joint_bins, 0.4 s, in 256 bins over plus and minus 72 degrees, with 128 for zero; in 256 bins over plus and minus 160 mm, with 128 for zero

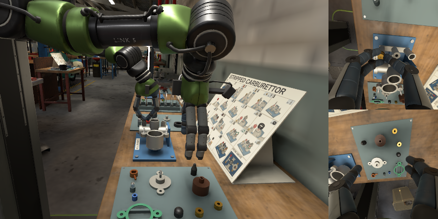R joints 14 4 89 40 -101 81, 481 -248 147, 0 0 -100, 0 -100 0, 99, tips 0 -59 145, 12 57 147, -12 57 147. L joints -34 -15 98 -27 -52 -135, 376 70 85, -2 0 -100, 100 1 -2, 0, tips 0 8 144, 12 -13 147, -12 -4 143. Torso joints 826. Base. Camera 388 -641 331, 8 96 -28, 100 -7 6

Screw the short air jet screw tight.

128 128 128 128 128 128 201 128 128 128 128 128 128 128 128 128 132 127 129 143 135 102 0 128 128 128 128 129 128 128 126 129 128 128 128 128
